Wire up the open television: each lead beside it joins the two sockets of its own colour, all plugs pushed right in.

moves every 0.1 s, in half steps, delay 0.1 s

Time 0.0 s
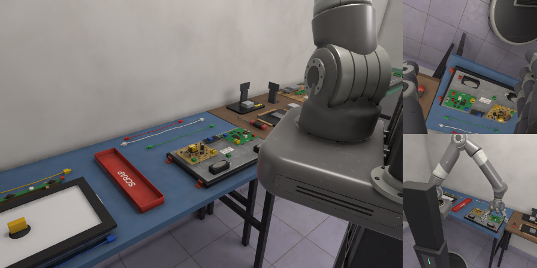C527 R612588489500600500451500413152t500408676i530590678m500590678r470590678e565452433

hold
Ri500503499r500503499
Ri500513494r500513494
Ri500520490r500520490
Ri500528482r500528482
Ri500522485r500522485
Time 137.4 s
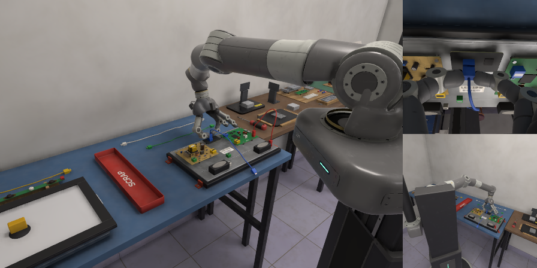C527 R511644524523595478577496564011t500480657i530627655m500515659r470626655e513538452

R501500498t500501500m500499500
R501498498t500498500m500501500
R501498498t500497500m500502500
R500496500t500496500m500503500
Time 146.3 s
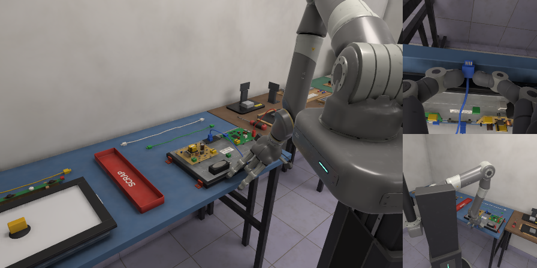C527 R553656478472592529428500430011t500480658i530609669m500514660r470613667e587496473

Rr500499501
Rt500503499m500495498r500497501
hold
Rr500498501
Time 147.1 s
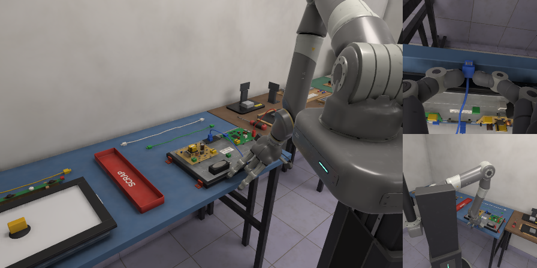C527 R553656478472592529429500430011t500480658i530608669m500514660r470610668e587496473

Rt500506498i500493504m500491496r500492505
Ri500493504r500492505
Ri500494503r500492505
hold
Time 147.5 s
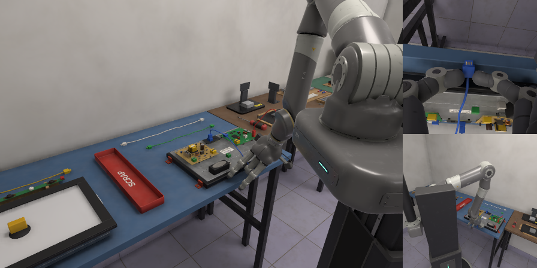C527 R553656478472591529429500430010t500480658i530600674m500514660r470607670e587496473

R501498503i500496501r500492504
R502478501e487474489
R502452501498504499500e477444475
R500422511495504496500i500500501r500493503
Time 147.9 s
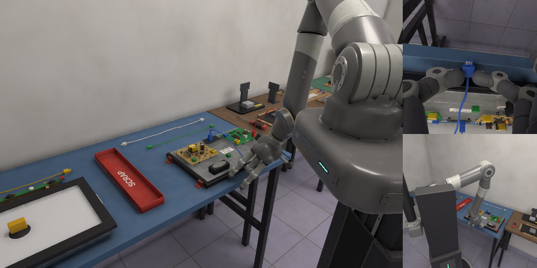C527 R553654478472592529429500430010t500480659i530595676m500514660r470601673e586493472

R500404523491504495500e499390434
R491404548486502491500e506398427
R483412568483502489500
R464440591481504489500
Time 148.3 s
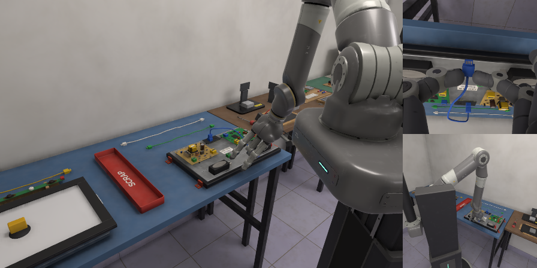C527 R553635483476594524427499432010t500480659i530595676m500514660r470595676e585472459

R449470607481504487500
R440492614483504487500
R440500614483504487500
R445502608485504490500
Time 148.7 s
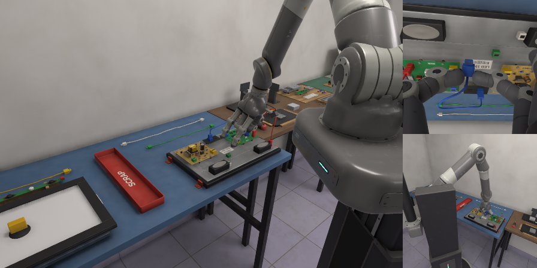C527 R543627505485598511425496434010t500480659i530595677m500514660r470595676e577471458

R447504602486502491500
R452518593489502489500
R456544584491504490500
R466560562494504493500
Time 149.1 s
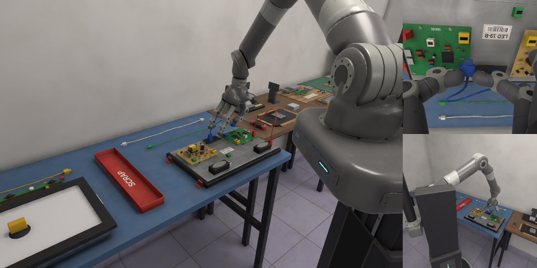C527 R532628528493600500423494436010t500480659i530595677m500514660r470595676e567487468

R484560532
R498542510502500501500
R502518501502500501500
hold
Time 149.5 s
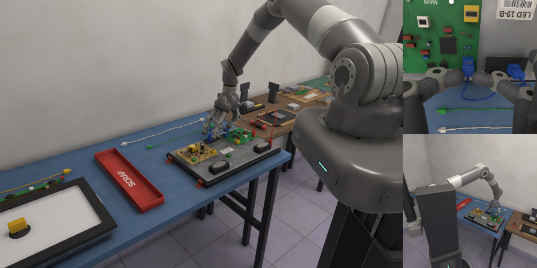C527 R528641536496600496422494437010t500480659i530595677m500514660r470595676e561504474

hold
hold
hold
R499506497502498501500
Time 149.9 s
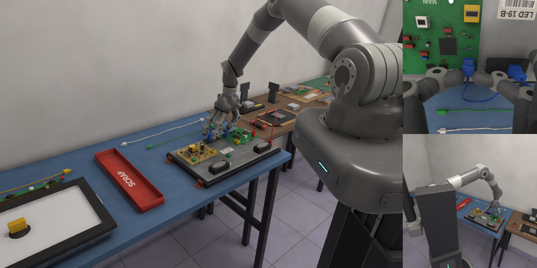C527 R528641536496600496422495437010t500480659i530595677m500514660r470595676e561504474

R496514494502496501500
R498516495
R499512497
R500512500
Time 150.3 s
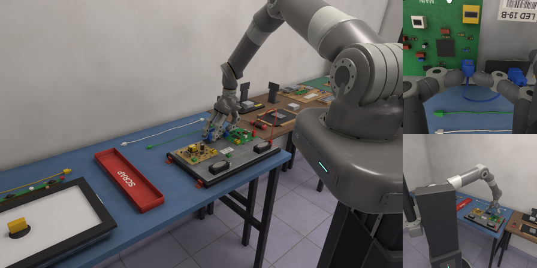C527 R527643536496600497423495436010t500480659i530595677m500514660r470595676e561505474

R500514500
R501518498
R501520498
R501522498
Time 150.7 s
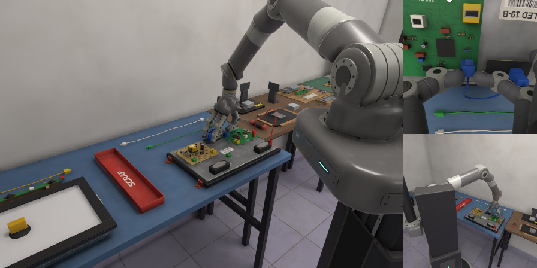C527 R527644536496600498423495436011t500481658i530595677m500515660r470595676e561506474

R501522496t500504499i500505497m500493498r500505498
R501522496i500509495m500493499r500509496
Ri500511494r500511495
R501514496i500509495r500509495
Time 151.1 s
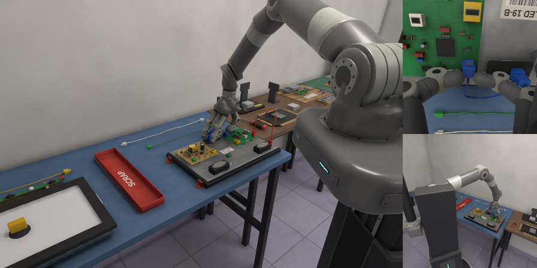C527 R527644536496600498423495436011t500480657i530598675m500515658r470599674e561506474

R501508496
R501500496
R501490496i500502499r500502499
R501482496
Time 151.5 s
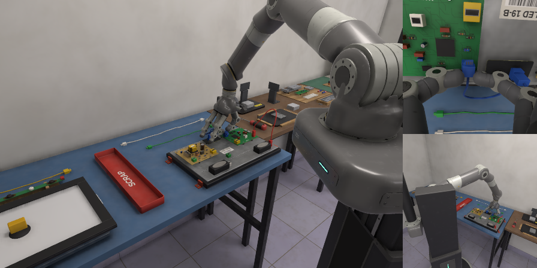C527 R527644536496600497423495436011t500480658i530607670m500514660r470607670e561506474

R501476498
R500482500i500498501m500492496r500497501
Rt500505497i500495503r500496502
R500500500t500506497i500494503m500491495r500494503
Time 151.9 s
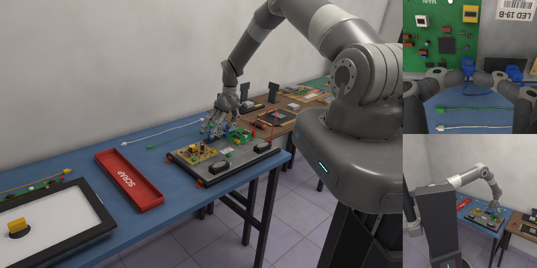C527 R527640536496600497423495436010t500480658i530608669m500514661r470608669e561502473

Ri500493504m500490495r500493504
Ri500493503r500492504
R502504501i500493503r500493504
R504510501
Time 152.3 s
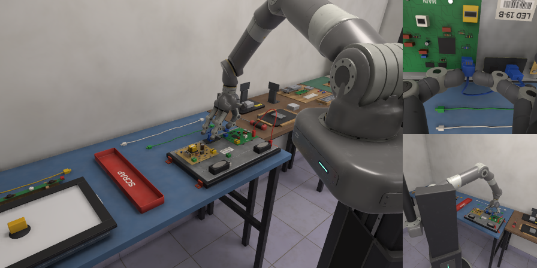C527 R527640536496600497423495436010t500480659i530601673m500514661r470600673e561503473

R502514501
R500512500
R500512500i500498501r500498500
R500512500
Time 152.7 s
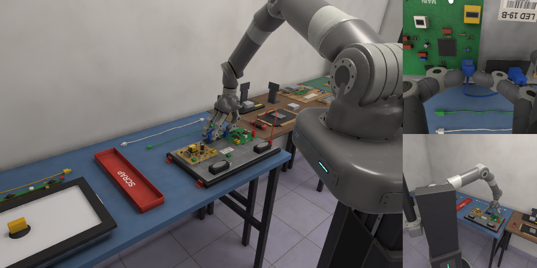C527 R528642536496600497423495436010t500480659i530596675m500514661r470596676e561505474

R500512500
R501516498
R501518498
R501522498498500499500
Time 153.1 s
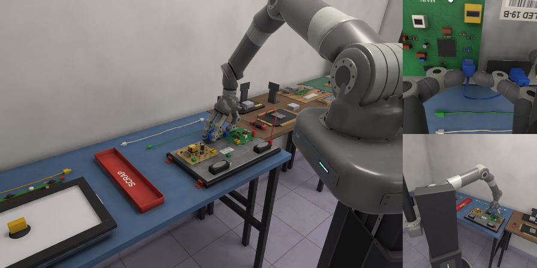C527 R528644536496600497423495436011t500481658i530595676m500514660r470594676e561506474

R501524498
R501524496
Rt500505499i500503499m500491498r500503499
Rt500504499i500506497m500493499r500507497
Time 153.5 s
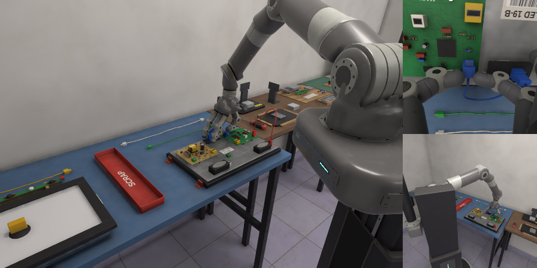C527 R528644536496600497423495436011t500480657i530595676m500515659r470594676e561507474

Ri500509496r500510496
Ri500509495r500509495
Rt500504500i500508496r500507496
R501522496t500503500i500509495m500495500r500508495
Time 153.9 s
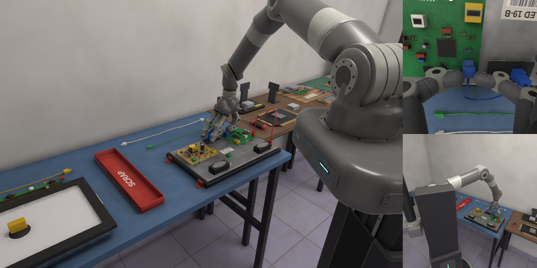C527 R528644536496600497423495436011t500480657i530604672m500515658r470604672e561507474

R501522498t500502501i500513492m500499501r500513492
Rt500501501i500515489m500502502r500514490
Ri500513489r500514490
Ri500507494m500499501r500508494
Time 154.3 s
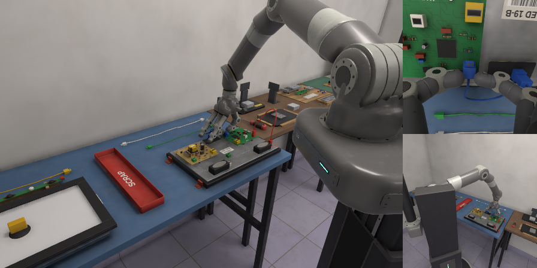C527 R528645536496600497423495436013t500480657i530618662m500517659r470618663e561507475

Rt500503499i500499501m500494498r500499501
Ri500494505m500493497r500492506
R499502497t500504498i500492506m500493497r500492506
Rt500505498i500492506m500492496r500492506
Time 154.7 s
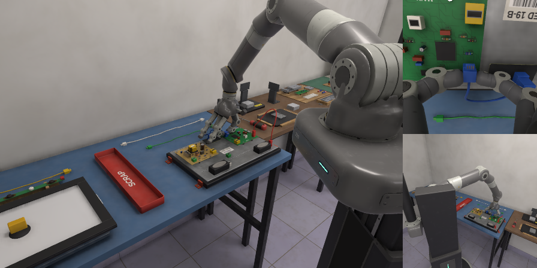C527 R528647536496600497423495436013t500480657i530619662m500517660r470618663e561508475

Ri500492506r500492505
Ri500492505m500492496r500492505
R500496500i500492505r500492505
R500490500i500492505r500492505
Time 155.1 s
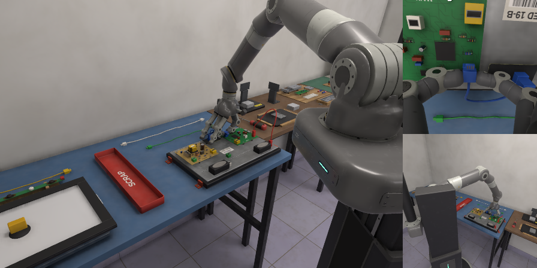C527 R528647536496600496423495436013t500480657i530609668m500517659r470609669e561508475

R500484500i500492505m500493497r500492505
R500478500i500492505r500492504
R500474500t500504498i500493504r500492504
R500474500t500504499m500494498
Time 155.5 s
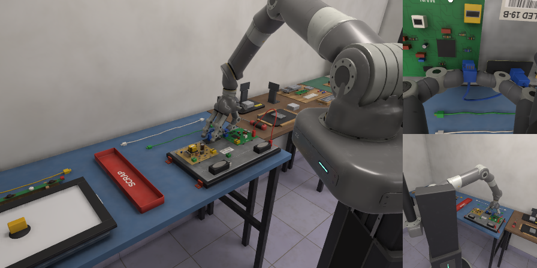C527 R528643536496600497423495436013t500480657i530600674m500517660r470599674e561506474

R501484498t500503499
Rr500498501
R500500500m500495498r500500499
Rt500502499i500501499r500503499
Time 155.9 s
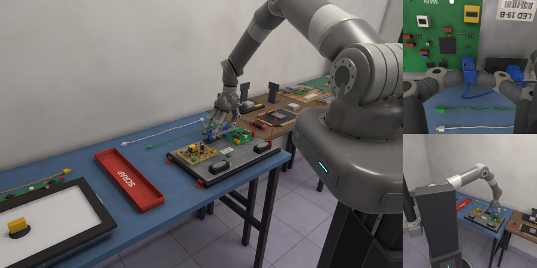C527 R528640536496600497423495436013t500480658i530597676m500517660r470595676e561503473

R497500501501500503500i500504497m500496498r500507497
R493506506509498516500i500508496m500497498r500509496
R489510513519498530500i500509495r500509495
R487510517524498539500i500508495r500508495
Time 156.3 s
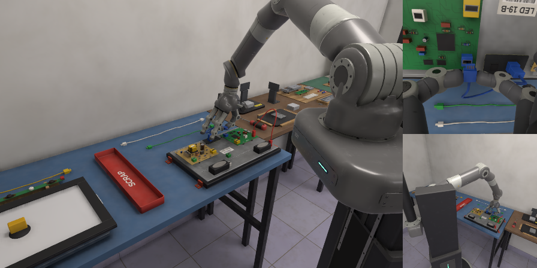C527 R526641537488599501424492435014t500480658i530603673m500517660r470602673e564503474

R485510518527496542500i500504497m500495498r500505497
R483510517526496540500t500503499i500499501m500494497r500499501
R486510516522498534500t500504499i500493504m500493497r500493504
R492514510514500520500i500492505
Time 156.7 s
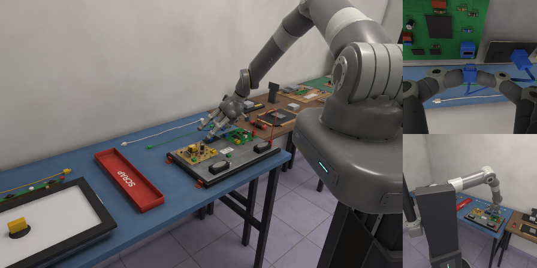C527 R522643541462590518429484431014t500480658i530607670m500517660r470607670e585505476

R499518502507500509500i500493504r500494503
R499518497i500494503m500494497r500494503
R503516497i500496502m500494498
R506504496499500497500t500503499m500495498r500497501
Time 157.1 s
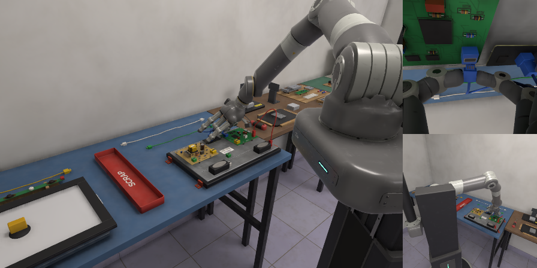C527 R522647542456587522431482430013t500480658i530601674m500517660r470599674e594512477

R507498492498502495500i500498501r500501499
R505494491498502493500t500502499i500500499m500495498r500504498
R504494495499502491500i500504498m500496498r500507497
R503494497499502491500i500506497r500508496
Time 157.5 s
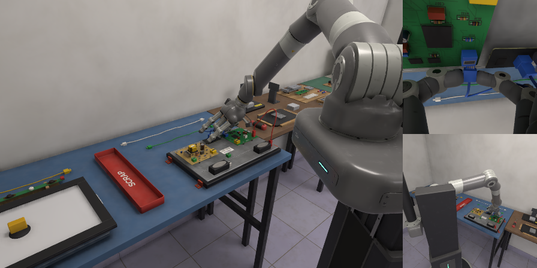C527 R523646541459589521429484432014t500480658i530600674m500517660r470599674e592509477

R501492496498500493500t500502499i500507496r500507496
R502492494496500492500i500506496r500506496
R504494495497502490500i500506496m500497499r500506496
R502494494497502490500i500505497
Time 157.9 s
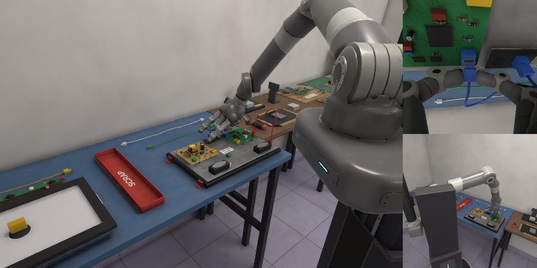C527 R524645540465591520428487432014t500480658i530608669m500517660r470608669e586505476

R504496495496502492500r500503498
R506494496498502493500i500502499r500502499
R504496495498500493500r500502499
R502496494496500492500i500502499r500502499
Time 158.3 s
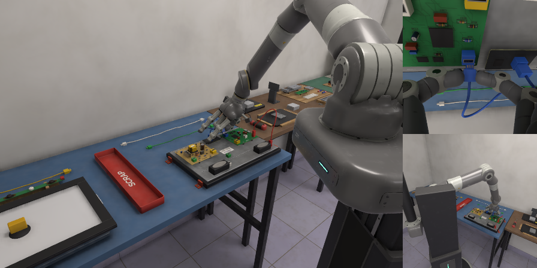C527 R525644539470594519426489434014t500480658i530612667m500518661r470612667e580502475

R504496495496502492500t500501499i500502499r500502499
R506496496498502493500i500502499r500502499
R504498495498502493500i500501499
R501498498498500495500t500502499i500502499
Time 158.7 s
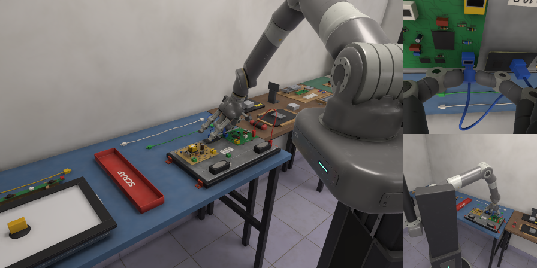C527 R526643538475595517425492435014t500480658i530615665m500517661r470615665e575499474

R497494501t500503499i500501499m500496498
R497490503i500498501m500495498r500499500
R497484501r500498501
R503482497i500495503r500497502
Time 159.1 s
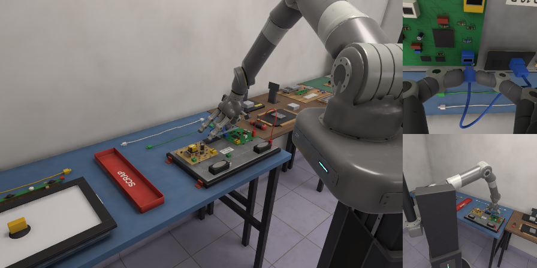C527 R526642538477596516425493435014t500480658i530614666m500517661r470614666e573498474

R507486492i500494504m500496498r500494504
R509492488t500502499i500496503r500495503
R508496490i500498501r500497501
R504498495i500501499m500497498r500501499
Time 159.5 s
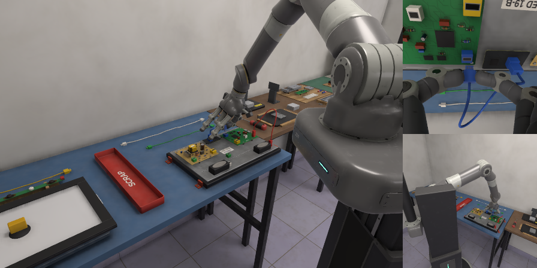C527 R527639536477596516425493435014t500480658i530609669m500517661r470608669e574495473

Ri500503498r500503498
Rr500503498
Rm500496498r500502499
Rt500505498i500499501m500492496r500500501
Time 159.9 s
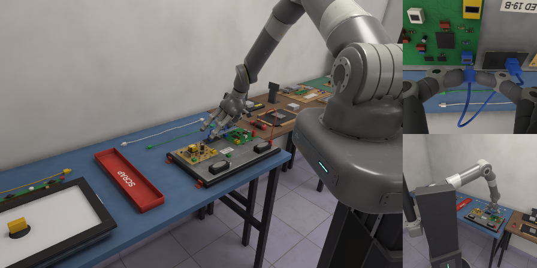C527 R527639536477596516425493435014t500480658i530611667m500518660r470611667e575495472

Rt500511494i500498501m500482490r500499501
Rt500518490i500495503m500472482r500495503
Rt500520487i500494504m500469478
Rt500520488i500492505m500469479r500493504
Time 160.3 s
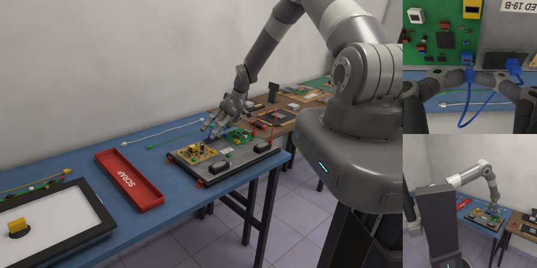C527 R527639536477596516425493435011t500481657i530608669m500516659r470608669e575495472

Ri500492505r500492505
Ri500494503r500492505
Ri500496502r500493503
hold
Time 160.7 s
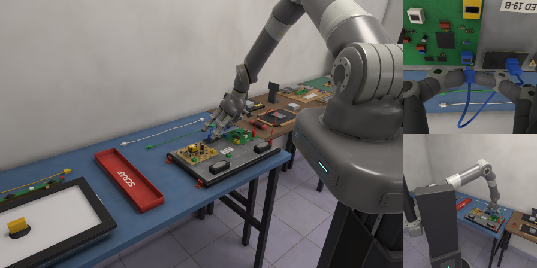C527 R527639536477596516425493435011t500482657i530600674m500516659r470600674e575495472

Ri500509495r500509494
Ri500519488r500519488
Ri500519488r500519488
Ri500517487r500516489
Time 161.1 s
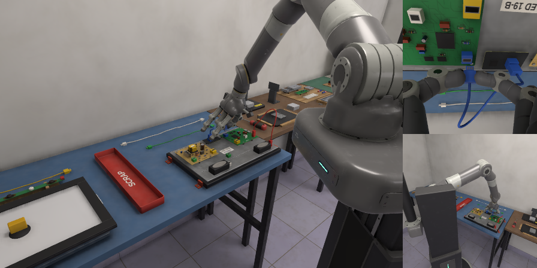C527 R527639536477596516425493435011t500482657i530611668m500516659r470609668e575495472

Ri500512490r500511492
Rr500508494
Rr500506495
hold
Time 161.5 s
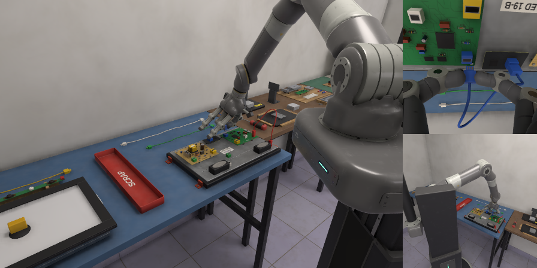C527 R527639536477596516425493435011t500482657i530626656m500516659r470624658e575495472

hold
hold
R493504508501500498500
R485510518500502496500
R482514521498502495500
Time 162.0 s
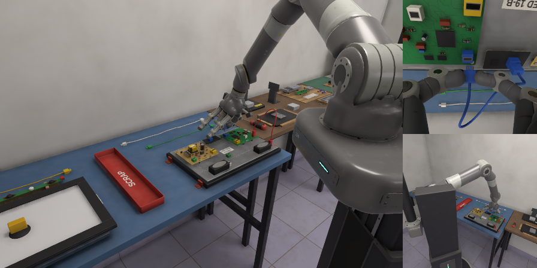C527 R527640537478596516425493435011t500482657i530626655m500516659r470626656e574495473

R485514518500500496500
R493516508
R500518500501500498500
R503518497
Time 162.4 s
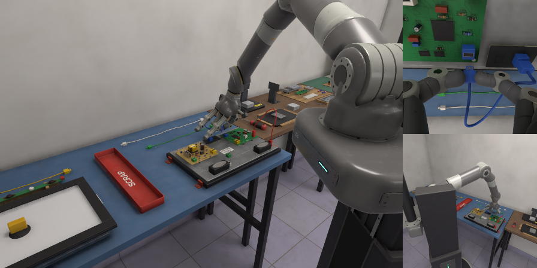C527 R524643540480597515424495435011t500482657i530626655m500516659r470626656e569500474

R503514497
R507506494
R508498490501500503500
R505494491
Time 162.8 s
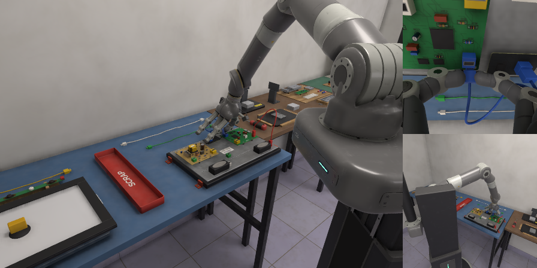C527 R525646539480597516424495435011t500482657i530626655m500516659r470626656e568502474

R505494493501500503500
R504494495
R505496493502500501500
R505498493501500503500
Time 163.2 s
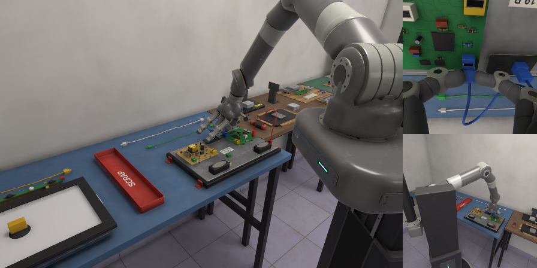C527 R526645538479596517424494435011t500482657i530626655m500516660r470626656e571500474

R505498493
R504496495
R501494498500500500500
R500490500
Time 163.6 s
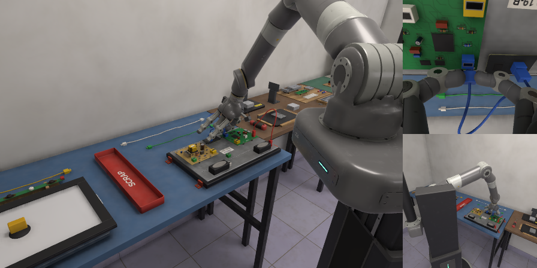C527 R526644537478596517424494435011t500482657i530626655m500516660r470626656e572499474

R500484500
R504482495
R507486492
R508492490
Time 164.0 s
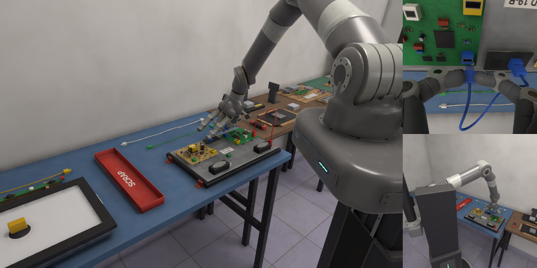C527 R527641537478596517424494435011t500482657i530626655m500516660r470626656e573497473

R508496490
R505498493
hold
hold
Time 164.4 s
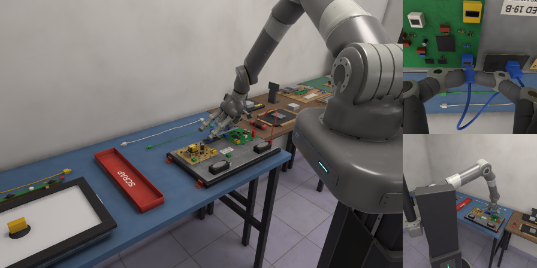C527 R528640535477596517424494435011t500482657i530626655m500516660r470626656e574495472

R494502511
R486506520
R483510523
R486514520
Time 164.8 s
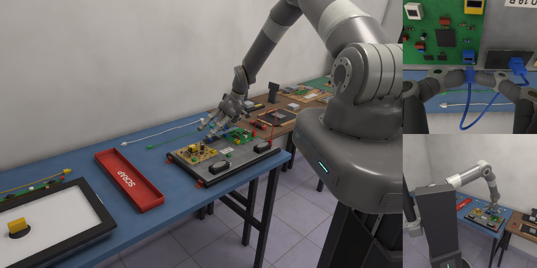C527 R526641538477596517424494435011t500482657i530626655m500516660r470626656e573496473

R493520512
R499522504
R501514498
R501504496
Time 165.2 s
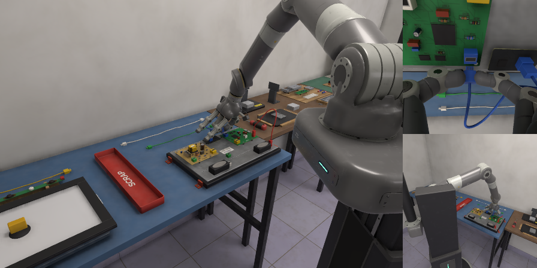C527 R525645540478596517424494435011t500482657i530626655m500516660r470626656e571502475

R505500493
R507500494
R507498494
R505498493
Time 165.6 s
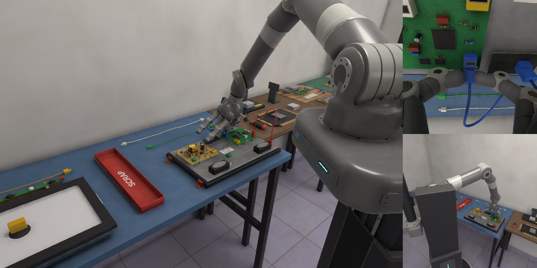C527 R526645539478596517424494435011t500482657i530626655m500516660r470626656e572501475

R505500493
R504500495
R504500495
hold
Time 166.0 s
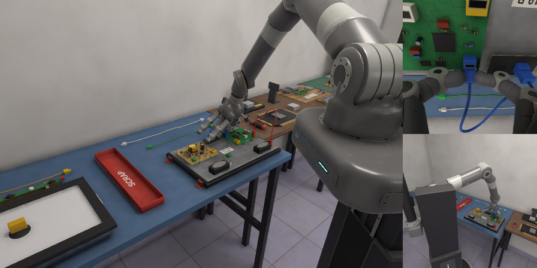C527 R526645538477596518424494435011t500482657i530626655m500516660r470626656e572500474

hold
R507498494
R507498492
R508496490
R511496489
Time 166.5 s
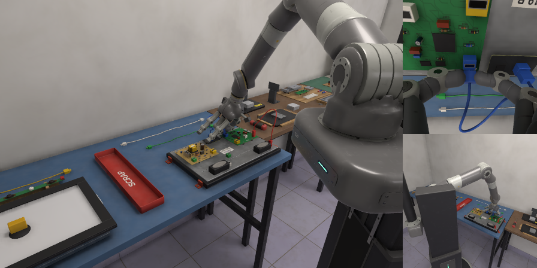C527 R526645538477596518425494435011t500482658i530626655m500516660r470626656e573500474

R511496487
hold
hold
R507498492
R503498499
